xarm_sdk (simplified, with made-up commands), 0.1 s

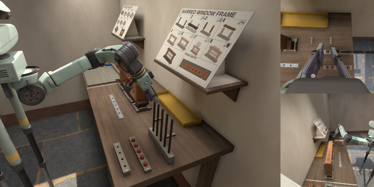R 754 -277 239, 50 0 -87, 1 -100 0, 22. Base. Camera 444 -871 622, 33 81 -48, 93 -38 0
arm.set_servo_cartesian([753.8, -276.9, 239.0, -180.0, -30.1, 0.4])
arm.set_gripper_position(157)
base.move(0.0, 0.0, 0.0)

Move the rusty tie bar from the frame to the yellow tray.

arm.set_servo_cartesian([750.3, -268.2, 259.4, -179.1, -30.3, -0.8])
